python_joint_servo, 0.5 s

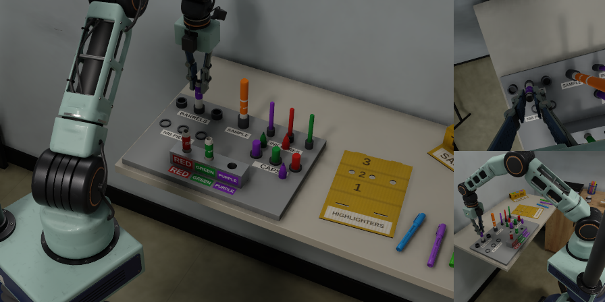R joints -30 46 -9 76 7 58 2, 575 251 109, 1 0 -100, 32 -95 0, 18. Torso joints 361. Base. Camera -453 -878 1270, 52 52 -67, 71 -70 0
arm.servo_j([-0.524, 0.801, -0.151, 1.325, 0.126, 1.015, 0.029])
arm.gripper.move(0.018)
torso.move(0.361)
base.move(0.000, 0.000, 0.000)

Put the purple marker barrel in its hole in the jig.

arm.servo_j([-0.503, 0.692, -0.156, 1.406, 0.114, 1.042, 0.002])
arm.gripper.move(0.008)
